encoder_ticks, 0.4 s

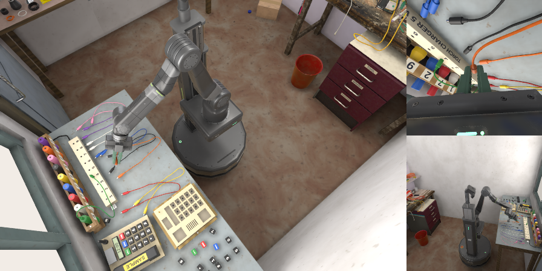R joints 90 28 86 33 34 92, 72 -581 69, 30 -57 -76, 48 78 -39, 10. Torso joints 281. Base. Camera 617 -469 1155, -34 23 -91, 60 80 -2
3072,2367,3025,2421,2431,3095,10,281,0,0,2048

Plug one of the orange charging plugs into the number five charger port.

3005,2365,3041,2050,2381,2991,0,281,0,0,2048
